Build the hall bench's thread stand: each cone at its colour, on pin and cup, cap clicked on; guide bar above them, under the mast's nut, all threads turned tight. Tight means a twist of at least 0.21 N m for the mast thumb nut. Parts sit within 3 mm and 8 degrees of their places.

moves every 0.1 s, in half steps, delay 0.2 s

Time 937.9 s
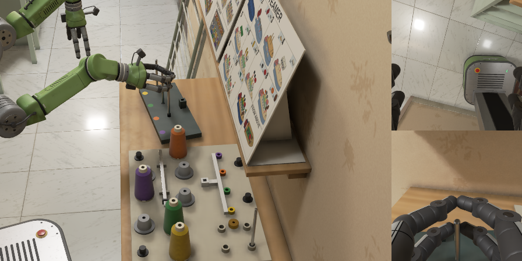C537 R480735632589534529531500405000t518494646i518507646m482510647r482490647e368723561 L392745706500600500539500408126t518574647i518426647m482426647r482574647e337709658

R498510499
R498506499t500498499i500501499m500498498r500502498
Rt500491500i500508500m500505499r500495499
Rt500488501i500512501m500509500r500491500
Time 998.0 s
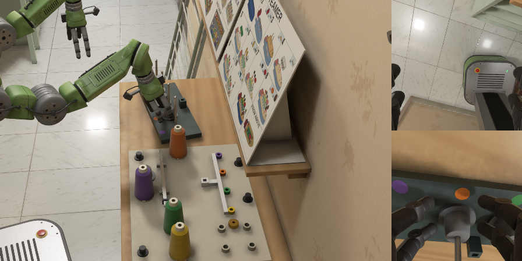C537 R470763626527595514454500589050t518467647i518533647m482533647r482468647e390724575 L392745706500600500539500408126t518574647i518426647m482426647r482574647e337709658

R492480436500546504500
R507480428498560504500
R514478418498568504500
R513478412498572504500
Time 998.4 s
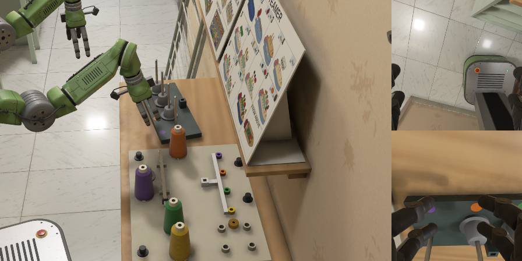C537 R465758614528596508478499597050t518467647i518533647m482533647r482468647e386724570 L392745705500600500539500408126t518574647i518426647m482426647r482574647e337709658

R509478411498574504500
R505476409497574501500
R500478406498572499500
R496480404498572499500
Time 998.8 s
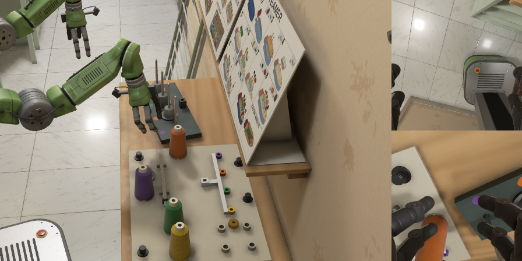C537 R468754596525596493529499596050t518467647i518533647m482533647r482468647e387719567 L392745705500600500539500408126t518574647i518426647m482426647r482574647e337709658

R495482403498572499500
R490488403496568498500
R486496412495558497500
R480508432495542497500
